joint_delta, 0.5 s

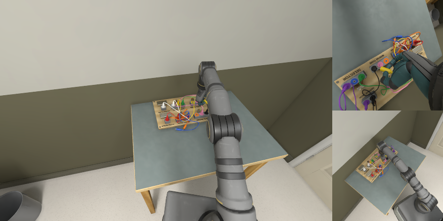R joints -12 52 -11 41 6 83 -119, 619 32 145, 41 -53 -74, -39 64 -67, 1, tips 15 29 90, 16 48 91, 5 38 53. Torso joints 540. Base. Camera 21 171 655, 69 10 -71, 15 -99 0

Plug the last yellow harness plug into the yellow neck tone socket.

R544428564721688042590499t502509496i502491495m500500500 B500500500
